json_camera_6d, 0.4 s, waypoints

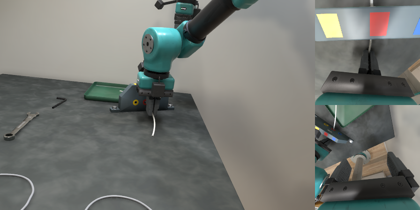R 85 -231 962, -11 95 29, 28 -25 93, 94. L -17 13 815, -13 91 39, 97 3 25, 3. Camera 1081, 11 -95 -29
{"right": {"position": [0.085, -0.231, 0.962], "rotation": [-0.955, -0.184, 0.234, 0.276, -0.253, 0.927], "gripper": 0.094}, "left": {"position": [-0.017, 0.013, 0.815], "rotation": [-0.217, -0.412, 0.885, 0.968, 0.029, 0.251], "gripper": 0.003}}

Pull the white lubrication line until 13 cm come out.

{"right": {"position": [0.085, -0.231, 0.962], "rotation": [-0.955, -0.184, 0.234, 0.276, -0.253, 0.927], "gripper": 0.094}, "left": {"position": [-0.018, 0.010, 0.822], "rotation": [-0.231, -0.414, 0.881, 0.964, 0.023, 0.264], "gripper": 0.000}}
